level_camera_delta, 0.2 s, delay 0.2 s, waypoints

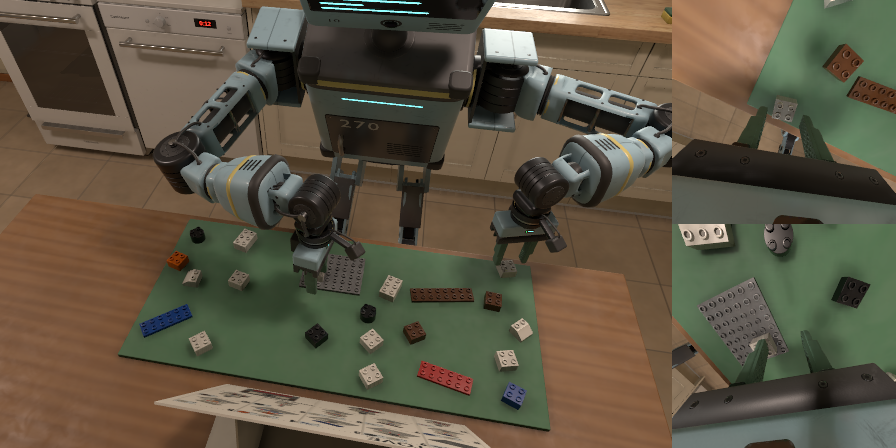R -29 781 600, 0 100 0, -33 0 -94, 47. L 374 787 661, 1 100 1, -99 1 -11, 46. Base. Camera 843, 1 72 69, 100 -1 0

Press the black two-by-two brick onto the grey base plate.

R502506416501548500500 L500501500 B500499500
